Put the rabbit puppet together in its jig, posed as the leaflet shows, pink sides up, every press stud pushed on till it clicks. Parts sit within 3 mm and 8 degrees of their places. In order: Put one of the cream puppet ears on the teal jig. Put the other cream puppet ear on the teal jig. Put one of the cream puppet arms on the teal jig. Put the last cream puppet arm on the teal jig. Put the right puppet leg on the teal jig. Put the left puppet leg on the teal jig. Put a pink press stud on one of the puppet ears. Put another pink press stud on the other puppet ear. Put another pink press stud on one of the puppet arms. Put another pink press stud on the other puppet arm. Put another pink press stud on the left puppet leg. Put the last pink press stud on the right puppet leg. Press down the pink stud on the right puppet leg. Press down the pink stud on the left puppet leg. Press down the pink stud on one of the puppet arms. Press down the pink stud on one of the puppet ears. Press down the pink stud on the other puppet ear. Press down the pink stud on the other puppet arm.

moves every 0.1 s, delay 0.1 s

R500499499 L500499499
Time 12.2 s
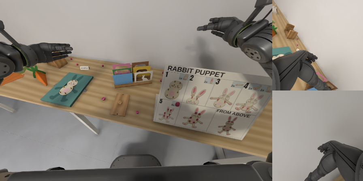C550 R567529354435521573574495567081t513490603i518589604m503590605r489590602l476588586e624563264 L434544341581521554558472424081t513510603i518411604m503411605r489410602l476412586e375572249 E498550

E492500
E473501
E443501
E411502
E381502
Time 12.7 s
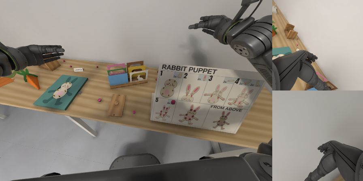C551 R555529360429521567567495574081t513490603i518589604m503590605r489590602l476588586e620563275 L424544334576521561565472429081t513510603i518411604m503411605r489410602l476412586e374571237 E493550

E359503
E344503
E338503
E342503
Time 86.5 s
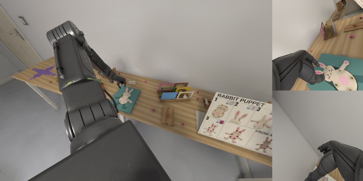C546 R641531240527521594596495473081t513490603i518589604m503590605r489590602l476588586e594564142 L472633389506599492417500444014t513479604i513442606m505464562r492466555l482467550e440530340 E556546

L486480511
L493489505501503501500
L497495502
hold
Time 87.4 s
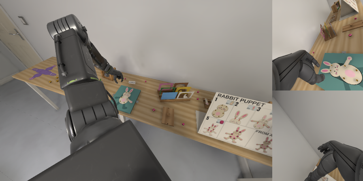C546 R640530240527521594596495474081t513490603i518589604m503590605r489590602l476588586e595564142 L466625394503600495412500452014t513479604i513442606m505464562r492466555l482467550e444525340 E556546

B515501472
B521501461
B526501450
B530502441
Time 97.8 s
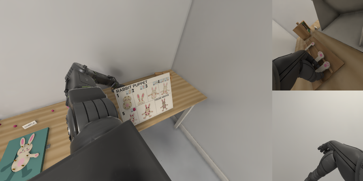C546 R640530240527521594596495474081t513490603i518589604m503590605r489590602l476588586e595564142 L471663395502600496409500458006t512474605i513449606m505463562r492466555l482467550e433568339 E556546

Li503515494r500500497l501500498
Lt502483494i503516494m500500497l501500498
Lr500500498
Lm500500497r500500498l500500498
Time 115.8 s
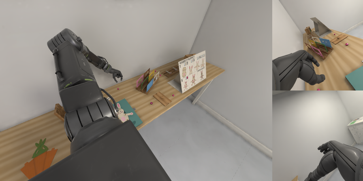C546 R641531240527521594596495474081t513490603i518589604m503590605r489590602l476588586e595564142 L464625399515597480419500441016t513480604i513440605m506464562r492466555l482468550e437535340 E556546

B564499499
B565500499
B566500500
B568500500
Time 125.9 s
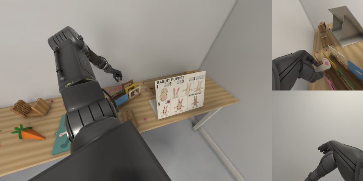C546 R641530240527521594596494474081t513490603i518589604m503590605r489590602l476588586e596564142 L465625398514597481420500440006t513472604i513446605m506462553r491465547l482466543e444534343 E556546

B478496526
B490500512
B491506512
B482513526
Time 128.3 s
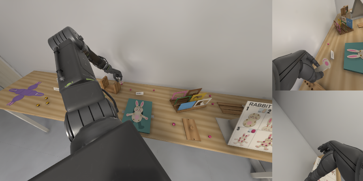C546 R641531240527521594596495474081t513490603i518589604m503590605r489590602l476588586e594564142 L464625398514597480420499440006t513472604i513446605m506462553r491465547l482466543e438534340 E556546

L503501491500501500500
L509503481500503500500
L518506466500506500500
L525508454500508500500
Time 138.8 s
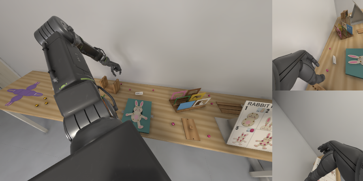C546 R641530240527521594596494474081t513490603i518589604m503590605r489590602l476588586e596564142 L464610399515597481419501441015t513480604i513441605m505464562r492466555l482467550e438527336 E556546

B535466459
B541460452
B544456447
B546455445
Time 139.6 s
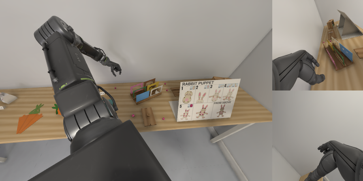C546 R640531240527521594596495474081t513490603i518589604m503590605r489590602l476588586e594564142 L463610399515597480419500441015t513480604i513441605m505464562r492466555l482467550e435526335 E556546

B526475469
B517484480
B508493491
B506500495
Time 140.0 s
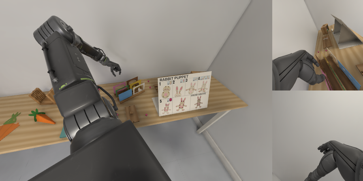C546 R640531240527521594596495474081t513490603i518589604m503590605r489590602l476588586e592564142 L463610399514597481419500441015t513480604i513441605m505464562r492466555l482467550e433526336 E556546

B513503490
B524504480
B534505472
B543507465
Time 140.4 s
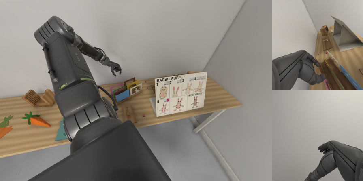C546 R641530240527520594596494473081t513490603i518589604m503590605r489590602l476588586e597564143 L465610400516597481419501441015t513480604i513441605m505464562r492466555l482467550e438527337 E556546

B550508460
B555508455
B558508453
B560508452
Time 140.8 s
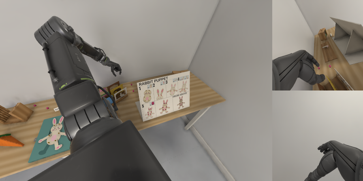C546 R641531240527521594596495474081t513490603i518589604m503590605r489590602l476588586e595564142 L464610400515597481419501441015t513480604i513441605m505464562r492466555l482467550e436527336 E556546

B559508452
B556508454
B551508458
B545507464
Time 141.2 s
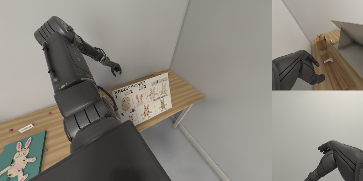C546 R641531240527521594596495474081t513490603i518589604m503590605r489590602l476588586e594564142 L464611399515597480419500441015t513480604i513441605m505464562r492466555l482467550e435526335 E556546

B536506470
B527504478
B516503486
B507501495
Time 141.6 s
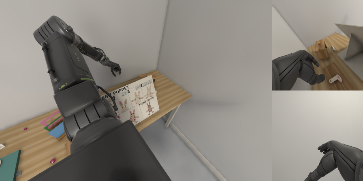C546 R640531239527521594596495474081t513490603i518589604m503590605r489590602l476588586e594564141 L463611399515597480419500441015t513480604i513441605m505464562r492466555l482467550e436526336 E556546

hold
hold
hold
hold
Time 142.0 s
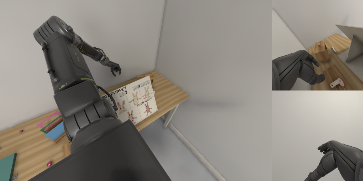C546 R640530240527521594596494474081t513490603i518589604m503590605r489590602l476588586e595564142 L463610399515597481419501441015t513480604i513441605m505464562r492466555l482467550e435526336 E556546

hold
hold
hold
L499500498
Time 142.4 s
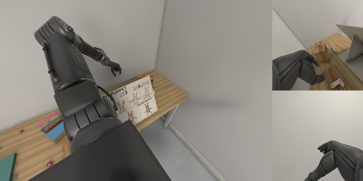C546 R641531240527521594596495474081t513490603i518589604m503590605r489590602l476588586e594564142 L464610399515597480419500441015t513480604i513441605m505464562r492466555l482467550e435527336 E556546

L500510499
L502523499
L503542499
L505557498
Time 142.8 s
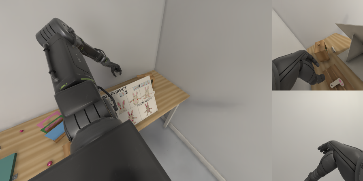C546 R641531240527521594596495474081t513490603i518589604m503590605r489590602l476588586e595564143 L464613400515597481419501441015t513480604i513441605m505464562r492466555l482467550e435529337 E556546

L505569498500501500500
L506575498
L506575498501501501500
L505570498
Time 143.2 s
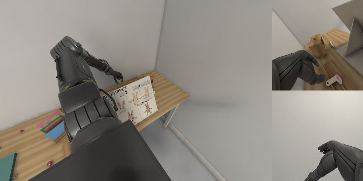C546 R641531240527521594596495474081t513490603i518589604m503590605r489590602l476588586e595564142 L466633399515597480419500442015t513480604i513441605m505464562r492466555l482467550e435544340 E556546

L503555498501500501500
L502539498
L501523499
L500512499
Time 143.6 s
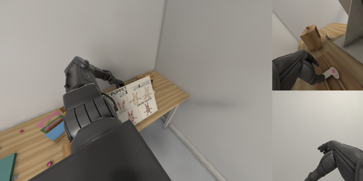C546 R640531240527521594596495474081t513490603i518589604m503590605r489590602l476588586e595564142 L467653399514597480419500442015t513480604i513441605m505464562r492466555l482467550e436563341 E556546

hold
hold
hold
hold
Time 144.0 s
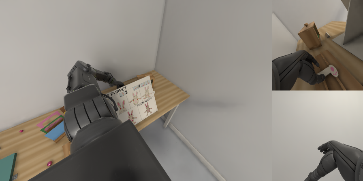C546 R640531240527521594596495474081t513490603i518589604m503590605r489590602l476588586e595564142 L467657399514597480419500442015t513480604i513441605m505464562r492466555l482467550e436567341 E556546

hold
L501507497
L502514495
L502519495
L502517495
L501511496
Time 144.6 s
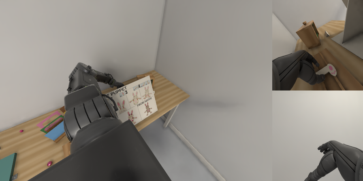C546 R640531240527521594596495474081t513490603i518589604m503590605r489590602l476588586e594564142 L467660398514597480419500442015t513480604i513441605m505464562r492466555l482467550e437570340 E556546

L501506497
hold
Lt500498500i500502500
Lt500495500i500504500
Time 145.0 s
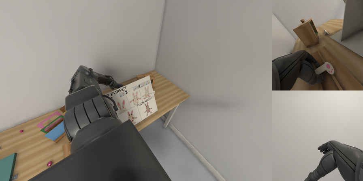C546 R640531240527521594596495474081t513490603i518589604m503590605r489590602l476588586e594564142 L468663398514597480419500442015t513480604i513441605m505464562r492466555l482467550e437572340 E556546

hold
Lt500496500i500504500
Lt500496500i500504500
Lt500496500i500504500
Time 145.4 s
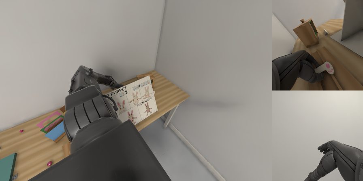C546 R640531240527521594596495474081t513490603i518589604m503590605r489590602l476588586e594564142 L468663398514597480419500442009t513476604i513444605m505464562r492466555l482467550e437572340 E556546

Lt500499500i500501500
Lt500494498i501506498m500500499r500500499l500500499
Lt501488496i502512496m500500498r500500497l500500498
Lt501484494i502515494m500500497l501500498
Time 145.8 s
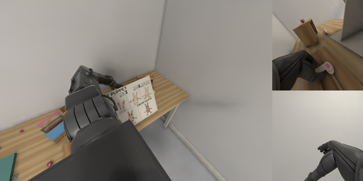C546 R641531240527521594596495474081t513490603i518589604m503590605r489590602l476588586e595564142 L468663398514597480419500442007t513474604i513446605m505464562r492466555l482467550e437572340 E556546

Li502514495m500500497l501500498
Li502515495m500500497r500500498l501500498
Lm500500497r500500498
Lr500500498l500500498
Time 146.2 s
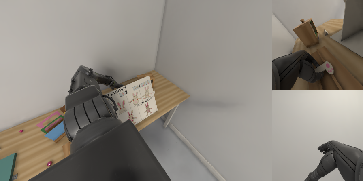C546 R640531240527521594596495474081t513490603i518589604m503590605r489590602l476588586e595564142 L468663398514597480419500442005t513473604i513447605m505464558r492466552l483467547e437572340 E556546

Lm500500497r500500498l500500498
hold
Lm500500498r500500498l500500498
hold
Lm500499498r500499498l500499499
L499493499
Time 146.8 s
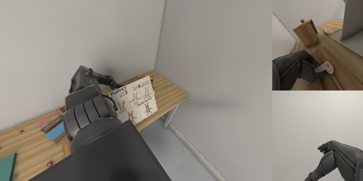C546 R640531240527521594596495474081t513490603i518589604m503590605r489590602l476588586e594564142 L468663398514597480419500442005t513473604i513446605m505464554r492466549l482467544e437572340 E556546

L499484499
L499469499
L500454499
L500441499m500499500r499499499l500499499
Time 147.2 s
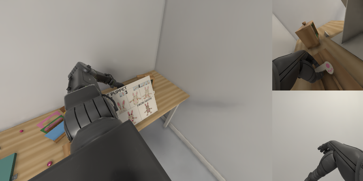C546 R640531240527521594596495474081t513490603i518589604m503590605r489590602l476588586e595564142 L468658398514597481419500442006t513473604i513446605m505463553r492465548l482466544e436568340 E556546

L500432499
L500431499
L499437498
L499449498
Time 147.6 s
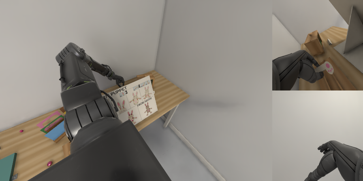C546 R640531240527521594596495473081t513490603i518589604m503590605r489590602l476588586e595564142 L468637398514597481419500442006t513473604i513446605m505462553r491464547l482465543e435548341 E556546

L499463498
L499477498
L500488499
hold
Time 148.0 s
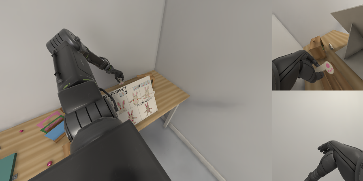C546 R640531240527521594596495474081t513490603i518589604m503590605r489590602l476588586e594564142 L468625398514597481419500442006t513473604i513446605m505462553r491464547l482465543e436536339 E556546

hold
L499499499
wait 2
B497500500
B492500501
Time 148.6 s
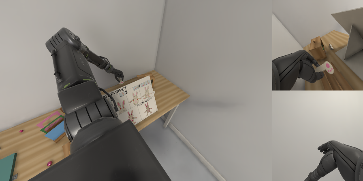C546 R640531240527521594596495474081t513490603i518589604m503590605r489590602l476588586e594564142 L468625398514597480419500442006t513473604i513446605m505462553r491464547l482465543e436535339 E556546

B486500502
B480500503
B474500503
B469500503
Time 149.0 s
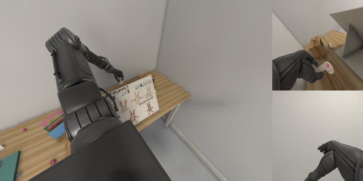C546 R640531240527521594596495474081t513490603i518589604m503590605r489590602l476588586e593564141 L467625397514597480419500442006t513473604i513446605m505462553r491464547l482465543e434535338 E556546

B463499504
B458499505
B454499506
B449500506
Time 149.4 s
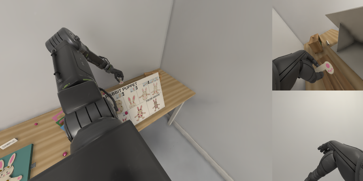C546 R640531240527521594596495474081t513490603i518589604m503590605r489590602l476588586e594564142 L467625397514597480419500442006t513473604i513446605m505462553r491464547l482465543e435535339 E556546

B445500506
B441499507
B437499508
B434499508
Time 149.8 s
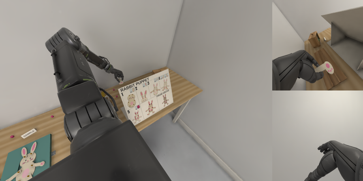C546 R640531240527521594596495474081t513490603i518589604m503590605r489590602l476588586e594564142 L467625398514597480419500442006t513473604i513446605m505462553r491464547l482465543e436535339 E556546

B431499508
B429499508
B427499509
B426499509
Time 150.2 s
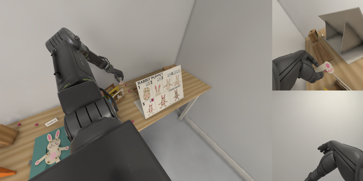C546 R640531240527521594596495474081t513490603i518589604m503590605r489590602l476588586e594564142 L468625398514597480419500442006t513473604i513446605m505462553r491464547l482465543e436535339 E556546

B424499509
B424499509
B424499509
B424499509
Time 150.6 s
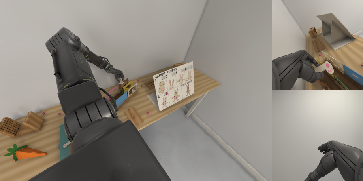C546 R640531240527521594596495474081t513490603i518589604m503590605r489590602l476588586e591564140 L468625398514597480419500442006t513473604i513446605m505462553r491464547l482465543e432535337 E556546

B425499509
B426499509
B428499508
B430499508
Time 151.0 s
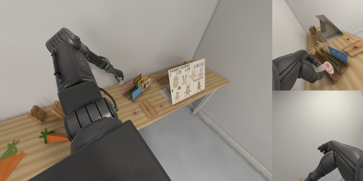C546 R641531240527521594596495474081t513490603i518589604m503590605r489590602l476588586e595564142 L468625398514597480419500442006t513473604i513446605m505462553r491464547l482465543e436535339 E556546

B433499508
B436499508
B440499507
B443499507
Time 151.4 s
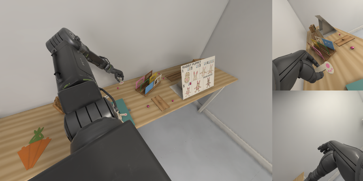C546 R641531240527521594596495474081t513490603i518589604m503590605r489590602l476588586e595564143 L468625398514597480419500442006t513473604i513446605m505462553r491464547l482465543e436535339 E556546

B447499506
B452499506
B457500505
B462500505
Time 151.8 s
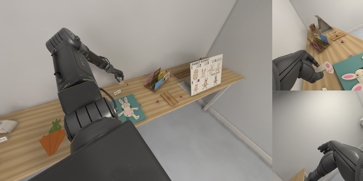C546 R641530240527521594596494474081t513490603i518589604m503590605r489590602l476588586e595564143 L468625398514597480419500442006t513473604i513446605m505462553r491464547l482465543e437535340 E556546

B467500504
B472499503
B478500502
B484500502
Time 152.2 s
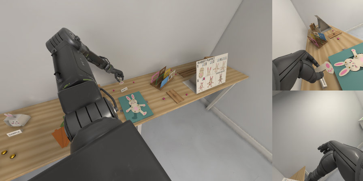C546 R641530240527521594596494474081t513490603i518589604m503590605r489590602l476588586e595564143 L468625398514597480419500442006t513473604i513446605m505462553r491464547l482465543e436535339 E556546

B490500501
hold
hold
hold
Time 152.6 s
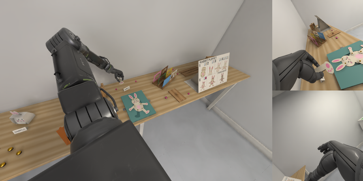C546 R641530240527521594596494474081t513490603i518589604m503590605r489590602l476588586e595564143 L468625398514597480419500442006t513473604i513446605m505462553r491464547l482465543e437535340 E556546

hold
hold
hold
L505503491500503500500
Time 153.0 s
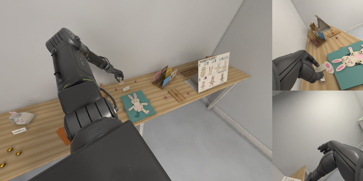C546 R640531240527521594596495474081t513490603i518589604m503590605r489590602l476588586e594564142 L468625398514597480419500442006t513473604i513446605m505462553r491464547l482465543e436535339 E556546

L512508482500506500500
L522516467500510500500
L530522455500514500500
L536527445500517500500
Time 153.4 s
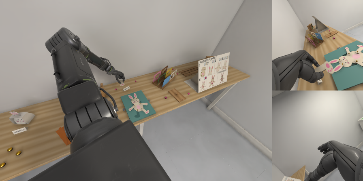C546 R641531240527521594596495474081t513490603i518589604m503590605r489590602l476588586e595564142 L471627393513597480416500446006t513473604i513446605m505462553r491464547l482465543e436535339 E556546

L540529440500519500500
L542531437500520499500t502486496i503516495r500499500
L543531436500521499500
L542531436500521499500
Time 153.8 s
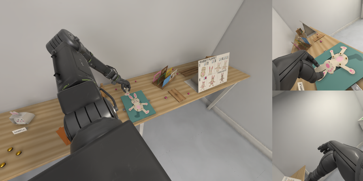C546 R640531240527521594596495473081t513490603i518589604m503590605r489590602l476588586e595564142 L483637375508597478407500464006t513473604i513446605m505462553r491464547l482465543e435537339 E556546

L542530437500520500500
L537527444500518500500
L531523452500515499500
L522516467500511499500
